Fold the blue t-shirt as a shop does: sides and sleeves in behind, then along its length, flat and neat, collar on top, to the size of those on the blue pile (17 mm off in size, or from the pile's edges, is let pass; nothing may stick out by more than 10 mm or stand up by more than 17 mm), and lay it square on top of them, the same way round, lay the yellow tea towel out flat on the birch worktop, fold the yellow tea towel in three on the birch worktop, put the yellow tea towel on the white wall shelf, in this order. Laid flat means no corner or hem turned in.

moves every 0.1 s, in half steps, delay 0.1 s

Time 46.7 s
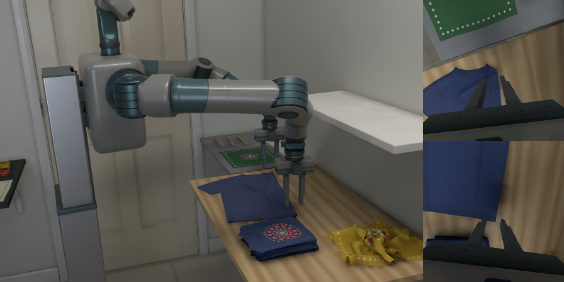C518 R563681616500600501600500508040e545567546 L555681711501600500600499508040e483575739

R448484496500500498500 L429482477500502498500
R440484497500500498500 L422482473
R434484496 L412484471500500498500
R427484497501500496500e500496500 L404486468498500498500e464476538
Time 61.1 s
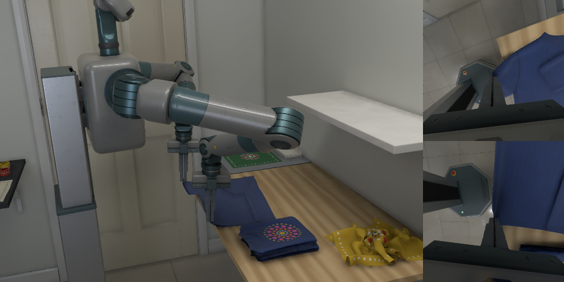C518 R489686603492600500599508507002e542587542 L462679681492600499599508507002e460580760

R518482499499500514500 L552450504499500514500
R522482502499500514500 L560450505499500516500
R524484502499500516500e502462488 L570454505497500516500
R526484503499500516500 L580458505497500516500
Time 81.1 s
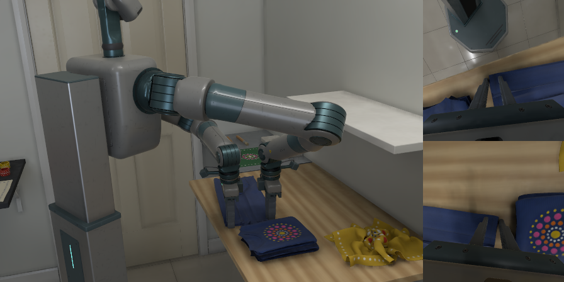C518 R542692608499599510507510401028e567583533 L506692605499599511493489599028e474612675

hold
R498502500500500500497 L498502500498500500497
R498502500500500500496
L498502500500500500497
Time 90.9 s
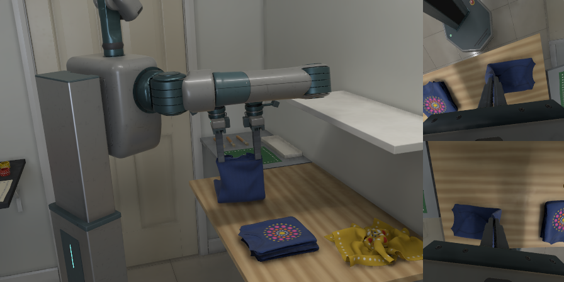C518 R536651660505600500507500400005e571564584 L501651657505600500493500600004e452587725

R489516583492500499500e469506602 L488516585492500499500
R489528583492500499500 L489530583492500499500
R489538583492500499500 L489538583490500498500
R489544581492500499500 L489546579490500498500
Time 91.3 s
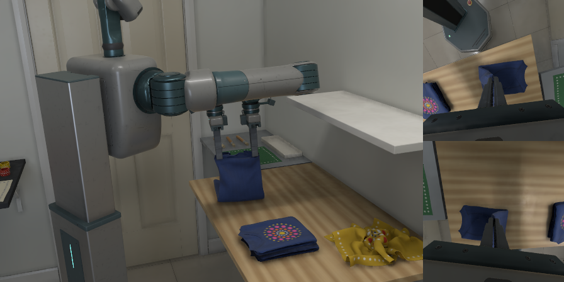C518 R535653672505600496507495400005e566564600 L500653669506600496493504600004e440588735

R488548577492500499500 L490550577490500498500
R489552571492500499500 L488550573492500499500
R492552568492500499500 L489552569492498499500
R493550562492500499500 L490550563492498501500
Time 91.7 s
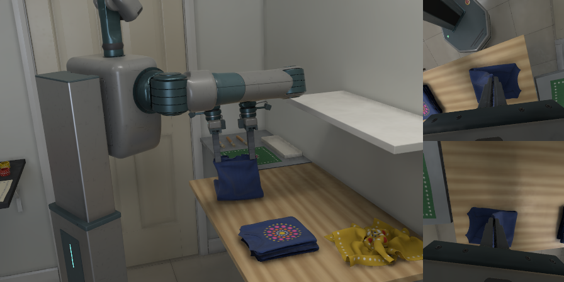C518 R534662687505599489507489401005e559570616 L498662684506599490493511599004e427593741

R493546560492500499500 L493548560492500501500
R492546553492500499500 L494546554490500500500
R493544550492500501500 L495544550490500500500
R494544546492500501500 L494544546489500502500
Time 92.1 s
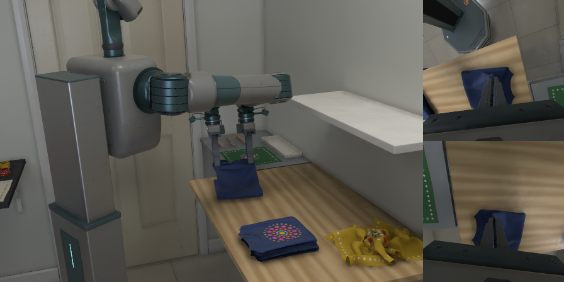C518 R533670697505599484507483402005e550577628 L497671694506599484493516598004e419597743

R496542542492500501500 L494542542491502502500e482514501
R495542538492500501500 L495542538491502502500e488512500
R496540534494502501500 L496540534494500501500
R496540530494502501500 L496538530494500501500
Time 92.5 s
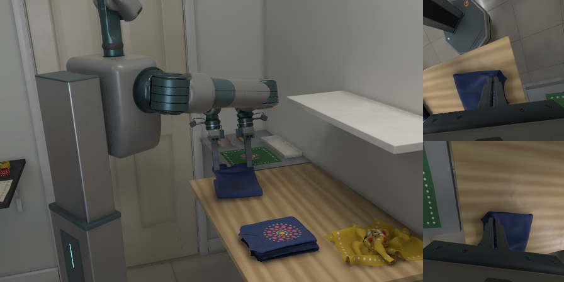C518 R532678705504597478507478403005e540583638 L497678702504598478493522597004e415600744

R499536526496500501500 L497536528494500501500
R498532522496500501500 L498532524494500501500
R498528520496500501500 L496530520494500501500
R497526516496500501500 L497526516496500501500
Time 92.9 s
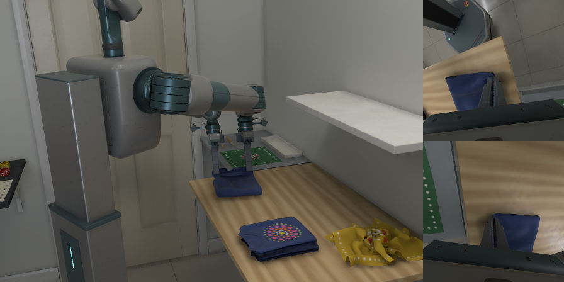C518 R532684710502597475507474404005e529589645 L496684706503597475493526596004e413603743

R497522514 L497520514
R499512506498500500500 L499512508498500502500
hold
hold
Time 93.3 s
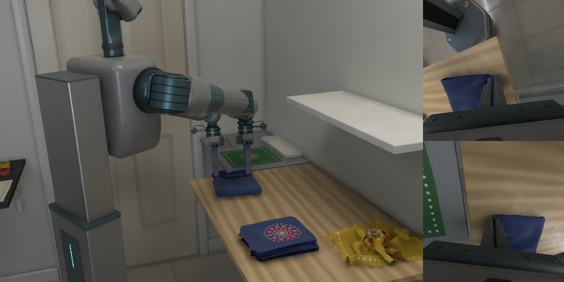C518 R532688712501596472507472404005e520594651 L496688709502596473493528596004e412605743

R499498496
L500498498
hold
hold
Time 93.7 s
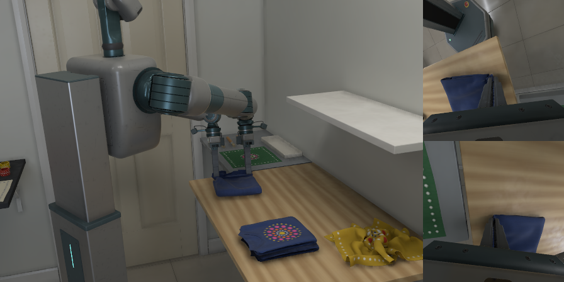C518 R532688713502596472507472404005e519594651 L496688709502596472493528596004e412605742

hold
L501498496
R499496492 L503498494
R500494490 L503498494
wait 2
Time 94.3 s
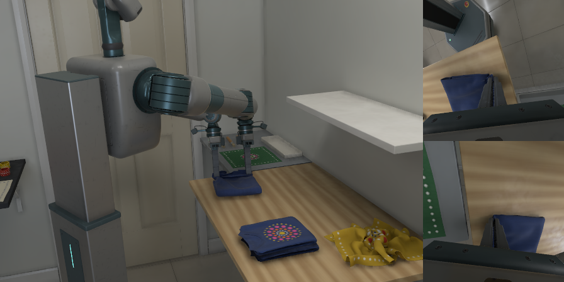C518 R532688712502596472507472404005e520594651 L496688709502596472493528596004e413605742

hold
hold
R498500498 L500500500
R498502498500500500509 L500502500500500500510
R498502500 L500502502
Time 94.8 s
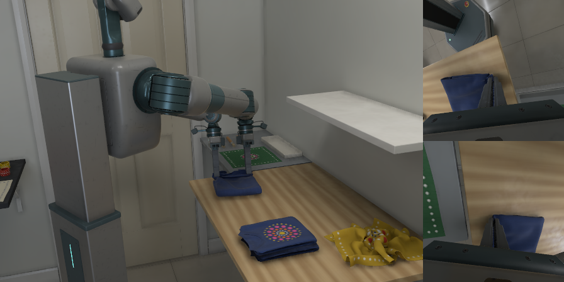C518 R532688712502596472507472404005e520594651 L496688709502596472493528596004e413605742

R500498502500500500523 L499500504500500500514
R497496504 L499498506
R499494508 L498494510
R497492514 L497490518
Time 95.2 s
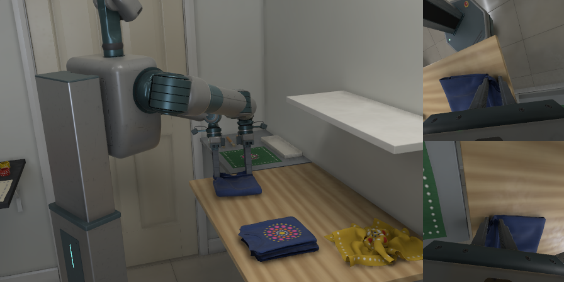C518 R532688713502596472507472404028e517594652 L496689710502596472493528596028e413605742

R495486515500500498506e396512544 L498486522500500500506
R490484508500498500500e408508536 L496484520
R491480502e441502522 L498482512
R496478499502500498500e473500511 L499482506
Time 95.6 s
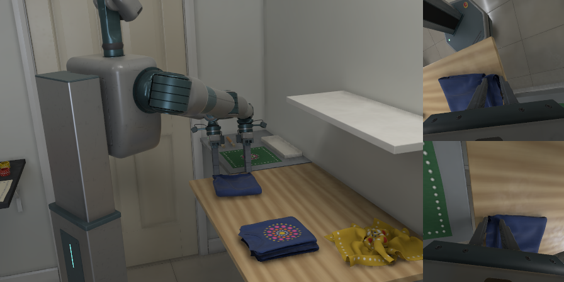C518 R531687717501596472507472404034e504596658 L496687713502596472493528596034e412604743

Re491500506 L501482504
L501482504
L499484504
R498494489500500500500e509502498 L498488502
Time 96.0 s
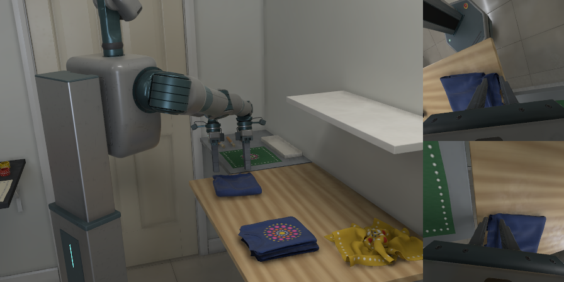C518 R531685718502596473507472404034e500595660 L496684715502596472493528596034e412602744

hold
hold
hold
hold
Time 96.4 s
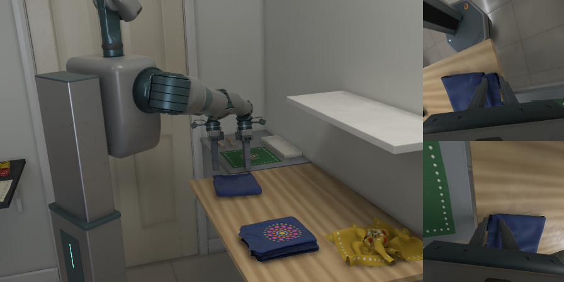C518 R531685718502596472507472404034e500596660 L496683715502596472493528596034e411602744

hold
hold
R501494492502500498503e547470488 L501492492502500500500
R503488486504500499500 L502488488504500501500
R503478474506500501500 L503482482508500501505
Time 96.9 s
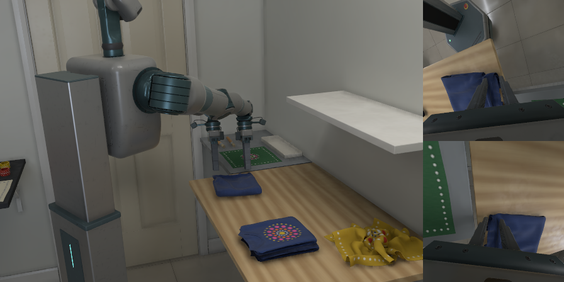C518 R531685718502596472507472404037e501595659 L496683715502596472493528596034e411602744

R499466461509500504500 L503476474510500500500
R498456457513500505507e622412445 L503468464512500500504
R499452453516500503500 L504464456516500501500
R500454447518500503503 L506466446518500501504
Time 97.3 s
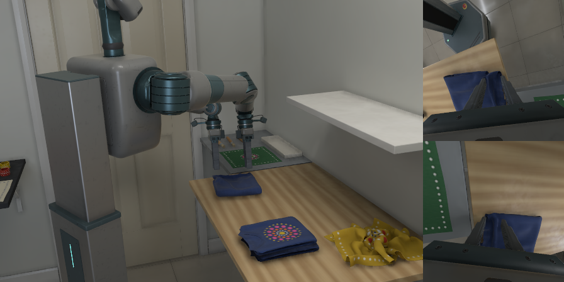C518 R532681714502597477507476403044e523578652 L496680711502597477493523597043e413600744

R503466440518500503500 L507476438516500503500
R504480434516500503504 L507486432514500503503
R506492426512500502500e572472432 L506494426512500502500
R504496421509500504503e571488426 L506496422510502502503e551500479
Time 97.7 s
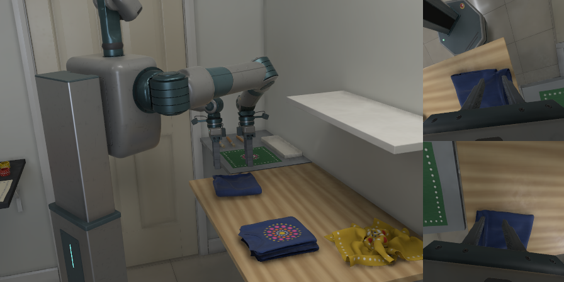C518 R532675705502599487507486401051e540564641 L497676702501599486493514599050e418598743

R507498420508500503500e568494421 L507498418510500500500
R507498416508500503503 L507498416508500499503
R507500416508500501500 L505500416508500501500
R507498416508500501500e550492428 L503500417508500501500
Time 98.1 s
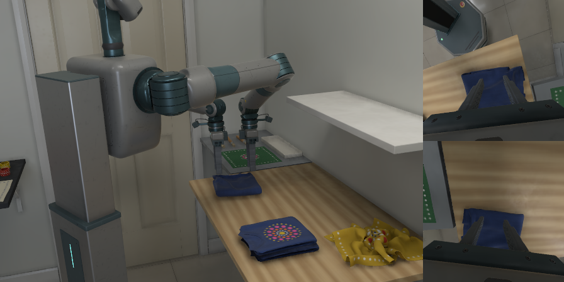C518 R534675692501600492507492401057e551561628 L499675689501600492493508599056e427598739

R507498420508500501500e546494429 L504500421508500501500
R506500424508500501504e541498430 L504500425508500501504
R505500432506500501500e540508428 L504500434
R503500440504500501500e535520433 L501500439506502501500
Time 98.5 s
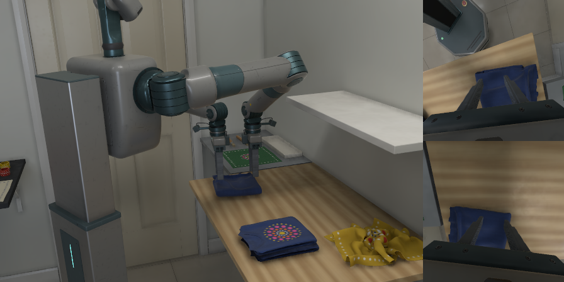C518 R535675678500600497507497400061e559558615 L499676676500600497493503600060e436600733

R503498450504500501500e529522442 L501500451
R501500460 L501500462504500499500
R500498476 L500498478
hold
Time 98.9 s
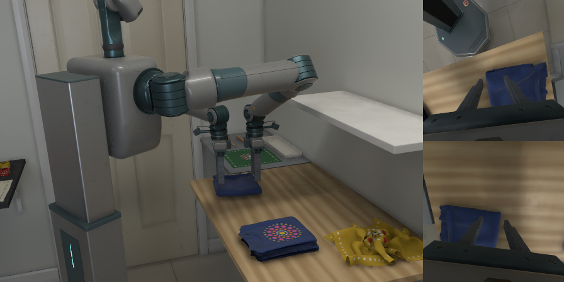C518 R536675669500600500507500400061e564561604 L500676667500600500493500600060e442601728

hold
R498498500 L498498500
hold
hold
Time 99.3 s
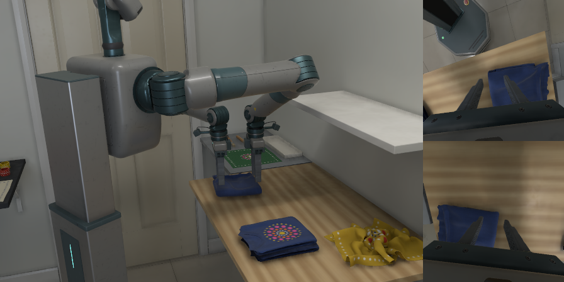C518 R536676668500600500507500400061e565561603 L500676666500600501493499600060e443601727

hold
hold
R497500504 L496500501
hold
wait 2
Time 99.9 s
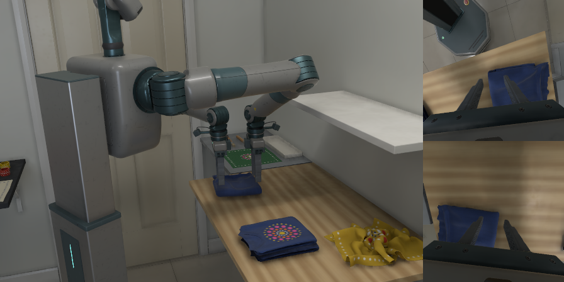C518 R536676668500600500507500400061e565561604 L500676666500600501493499600060e443601728

hold
R498500500 L498500500
R498506500 L498504498
R498512500 L498512498
R496518499 L500518498
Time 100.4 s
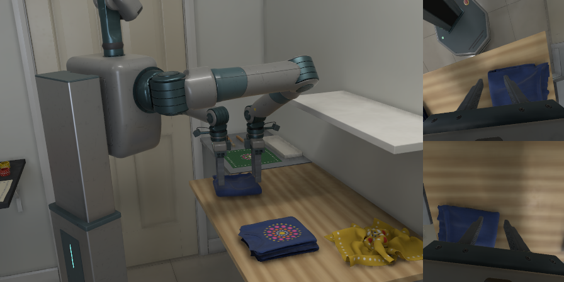C518 R536676669500600500507500400061e565561604 L500677666500600501493499600060e443602728

R498524500 L500524498
R498530500500500500497 L500528498500500500497
R498534500 L498532498
R498534500 L498534498
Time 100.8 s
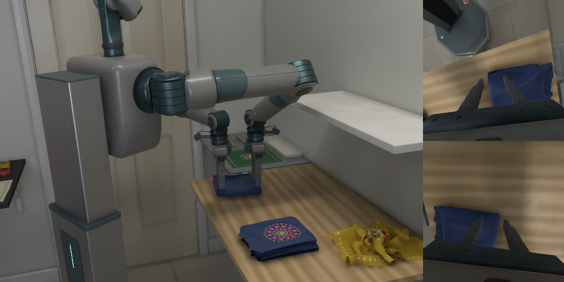C518 R536681669500600500507500400058e564564605 L500681666500600501493499600057e442604727

R496534497 L500534500
R498532500 L498534500
R498530500 L498530500
R498526500 L498526500
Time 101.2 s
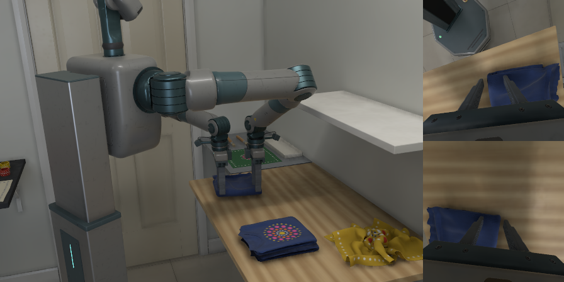C518 R536687669500600500507500400058e564569605 L500687665500600500493500600057e442607725

R498520500 L498520500
R498514498 L498514500
R498508498
hold
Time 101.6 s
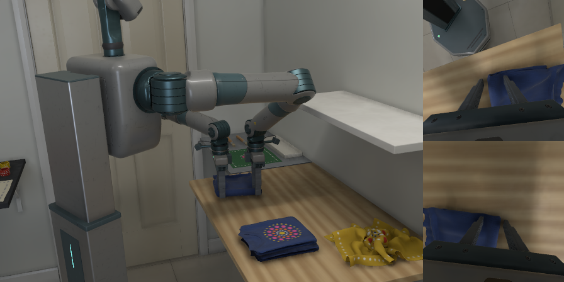C518 R536690669500600500507500400058e563572606 L500690666500600501493499600057e441610724

hold
R497500504500500500495 L497502504500500500495
R497500508500500500490 L497502508500500500490
R496500509 L496500509
R499500508498500500496 L496500509498500500496
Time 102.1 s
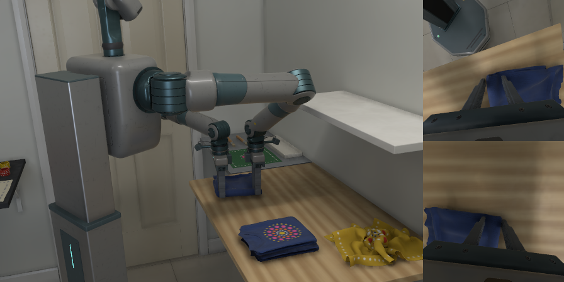C518 R536690669500600501507501400048e563572606 L500691666500600501493499600047e441610725

R499500508 L496500509
R497500508500500500495 L497500508498500500495
R497500508 L496500509
R497500508500500498495 L497500508500500500495
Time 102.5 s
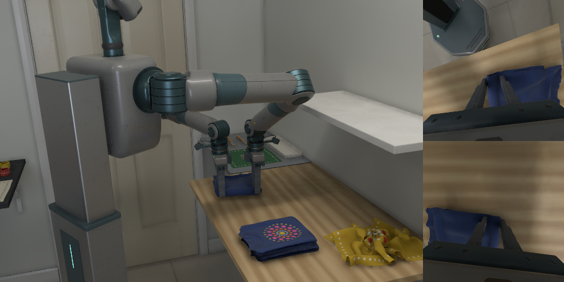C518 R536690671500600500508500400039e563572607 L500690667500600500493500600038e440609726

R499500508e493500515 L496502509
R497500508498500500497e494502513 L497502508
Re494502513
hold
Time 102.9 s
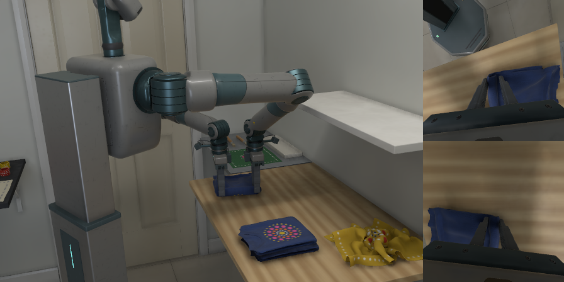C518 R536690672500600500508500400031e562572609 L500691669500600500493500600033e439609726

hold
R498500500500500500497 L498500502500500502495
hold
hold
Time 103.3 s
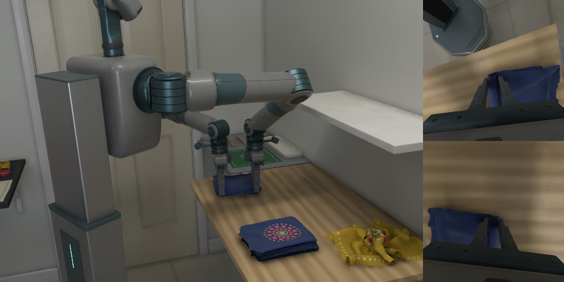C518 R536690672500600500508500400028e562572609 L500690669500600500493500600028e439609726

L496502499500500500500
hold
hold
R498502498
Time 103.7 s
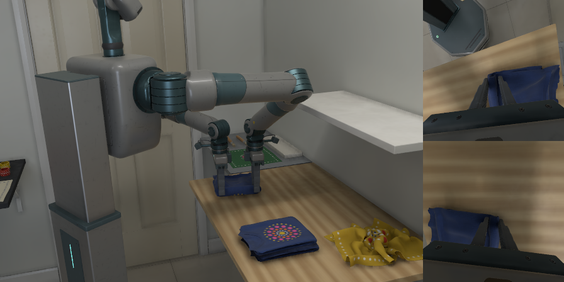C518 R536690672500600500508500400028e562572609 L500690669500600501493499600028e439609726

hold
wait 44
R499500504500500498495 L497500506500500500495
R499500508500500498490 L496500509500500500490
R498500510 L496500511
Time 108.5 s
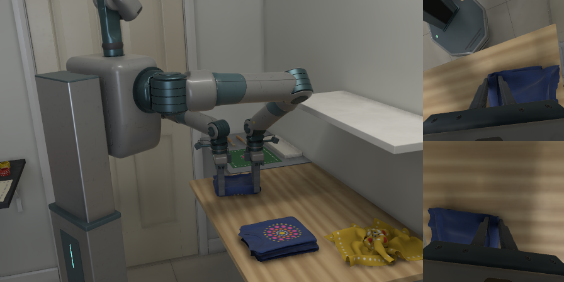C518 R536690672500600500508500400024e562572609 L500690669500600501493499600023e439609726

R497502508500500500494 L496502509500500500494
R497502508 L497502508
L497502506
R499500504
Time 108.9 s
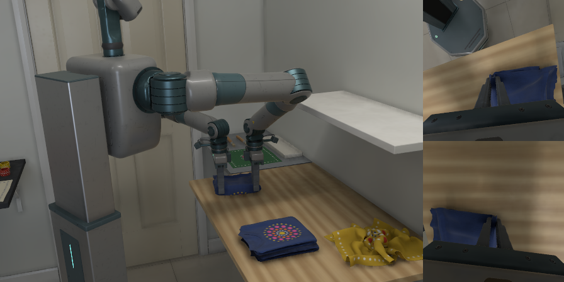C518 R535690674500600500508500400014e561572610 L500690671500600501493499600014e438609727

hold
L497502504
R498502500500500500493 L497502504500500502493
R498502500500500500493 L498502502500500502493
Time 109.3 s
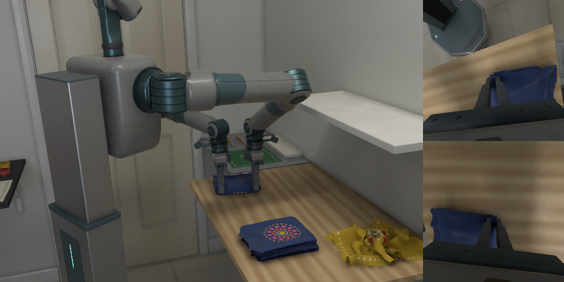C518 R535690674500600500508500400014e561572611 L500690671500600501493499600014e438609727

R498502500500500500493 L498502502500500500495
R498502500500500500495
R500502500500500500495 L496502499
R500502500500502498495
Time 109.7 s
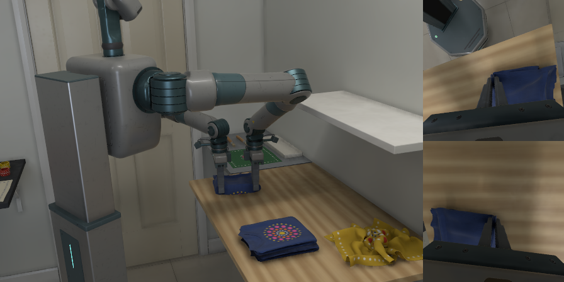C518 R535690674500600500508500400009e561572611 L500690671500600501493499600008e438609727

hold
hold
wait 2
R498494500 L496494501
R498486502500498500500 L496486501
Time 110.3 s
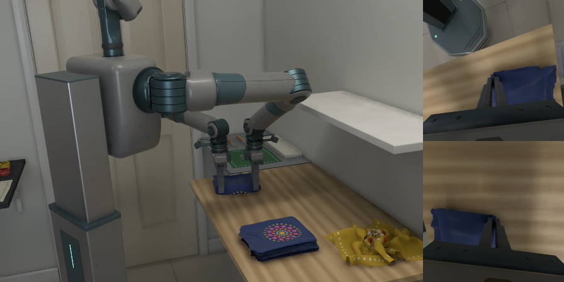C518 R535690674500600500507500400009e561572611 L500690671501600501493499600008e438609727

R498476502 L496476501500498502500
R498468502 L496468501
R498460502 L498460502
R498454502 L498454502e506472511
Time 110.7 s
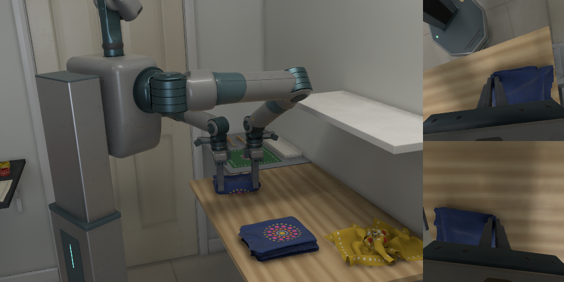C518 R535687675500600500508500400009e562570610 L500687672500600500493500600007e438607728

R498448502 L496450501e506468511
R496446499 L496446501
R496440499 L496440501500498500500
R494436499500498500500e500460498 L496436499
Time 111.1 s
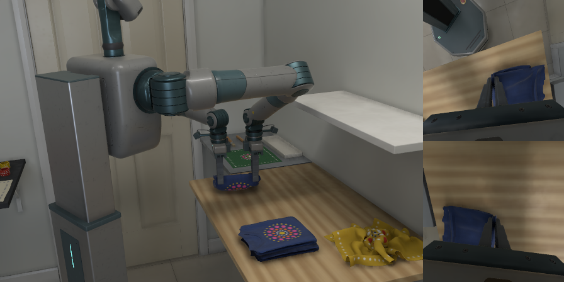C518 R535679675500600501508501400009e562565609 L500679672500600501492499600007e439602730

R496432499 L496432499
R494428499 L494428497
R494422497500502500500 L492424497500502502500
R493418495 L492418497
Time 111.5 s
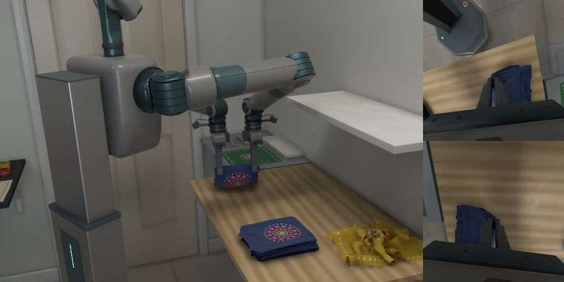C518 R535669675500600501508501400009e563557607 L499669672500600500492500600007e440596732

R492412490498504500500 L491412494500504500500
R488408488498504500500e499442482 L489408492500504500500
R486408485e497440481 L486408489500504500500
R485408483500504500500 L484410489500504502500
